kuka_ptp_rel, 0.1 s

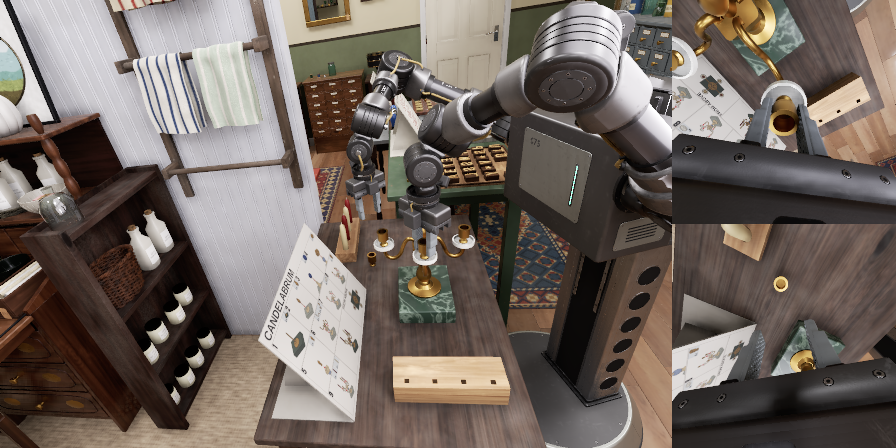R joints 124 29 -126 104 -65 25 50, 524 -253 224, -2 1 -100, -93 -36 2, 49. L joints 138 2 -130 107 -39 36 -141, 469 54 277, -1 -3 -100, -40 91 -2, 28. Torso joints 658. Base. Camera 718 703 780, -8 -86 -51, -97 18 -15

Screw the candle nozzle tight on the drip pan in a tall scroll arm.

L: PTP_REL {A1 0.05, A2 0.12, A3 -0.01, A4 0.17, A5 0.03, A6 -0.18, A7 -0.05}
L: GRIP(40.8)
